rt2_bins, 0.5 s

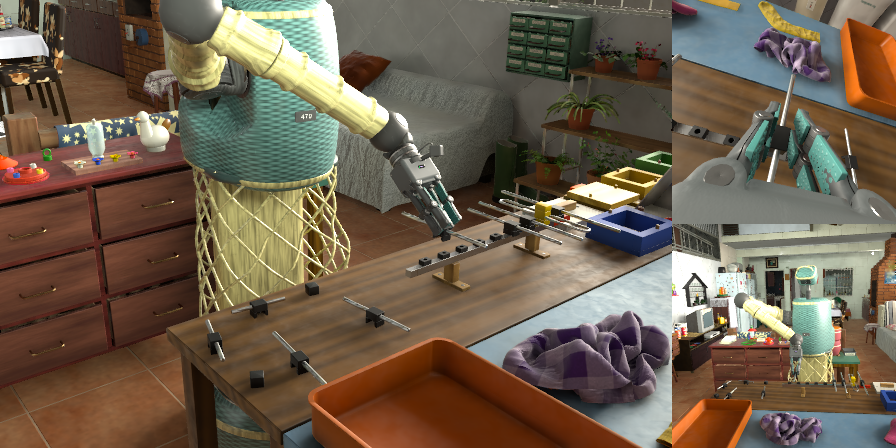R 752 25 160, 75 11 -65, 15 -99 0, 21. Base. Camera 1850 -865 706, -80 47 -37, 50 87 0

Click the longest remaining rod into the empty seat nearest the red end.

0 113 221 127 128 128 126 234 128 128 128
